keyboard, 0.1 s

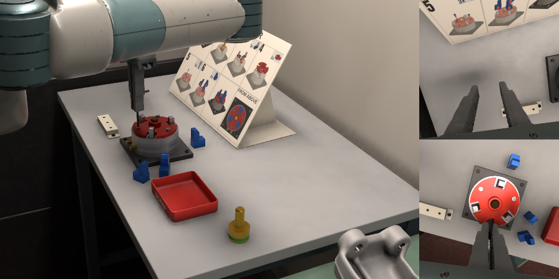R -169 598 1269, 0 100 -1, 54 0 -84, 4. L -179 588 1539, 0 100 0, 36 0 -93, 39. Base. Camera 735, 1 48 88, 100 -1 0

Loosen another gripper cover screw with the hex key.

R> q12 x4
